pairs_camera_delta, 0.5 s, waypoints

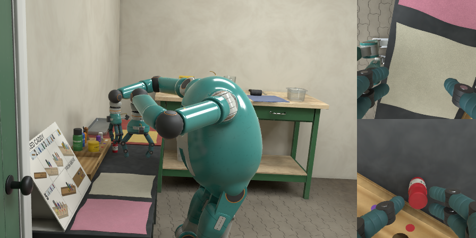R -342 111 2135, -5 98 22, 61 20 -77, 30, tips 0 -24 146, 12 24 147, -12 23 147. L -168 142 1625, -6 97 22, -98 -1 -22, 69, tips 0 44 145, 12 -42 146, -12 -42 146. Base. Camera 1461, 5 -97 -22

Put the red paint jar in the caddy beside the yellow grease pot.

R: position x=+0 y=+5 z=+2 rotation rx=+0.0 ry=+0.0 rz=+0.1 grip=-13 thumb thumb_x=+0 thumb_y=+7 thumb_z=+0 index index_x=+0 index_y=-7 index_z=+0 middle middle_x=+0 middle_y=-7 middle_z=+0 | L: position x=+0 y=+0 z=+0 grip=+1 thumb thumb_x=+0 thumb_y=+1 thumb_z=+1 index index_x=+0 index_y=+0 index_z=+0 middle middle_x=+0 middle_y=+0 middle_z=+0
